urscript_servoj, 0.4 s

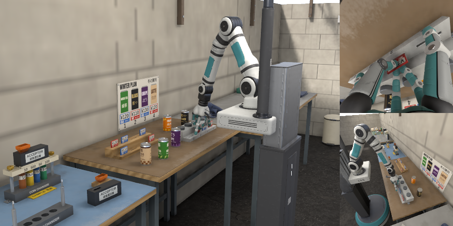R joints 19 24 134 4 9 -25, 458 -131 58, 21 -6 -98, 98 5 20, 2, tips 0 -7 146, 89 -29 145, 6 8 147, -6 8 148, -94 -30 144. Torso joints 712. Base. Camera -679 1888 656, 54 -81 -21, -83 -56 0
servoj([0.3271, 0.4187, 2.3464, 0.0711, 0.1585, -0.4412])
rq_move(252)
set_thumb([0.000, -0.007, 0.146])
set_index([0.089, -0.029, 0.145])
set_middle([0.006, 0.008, 0.147])
set_ring([-0.006, 0.008, 0.148])
set_little([-0.094, -0.030, 0.144])
set_torso([0.712])
set_base([0.000, 0.000, 0.0000])

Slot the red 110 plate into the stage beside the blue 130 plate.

servoj([0.3430, 0.5001, 2.1898, 0.0873, 0.4092, -0.4729])
rq_move(255)
set_thumb([-0.001, 0.004, 0.139])
set_index([0.090, -0.030, 0.145])
set_middle([-0.004, -0.004, 0.137])
set_ring([0.002, 0.000, 0.141])
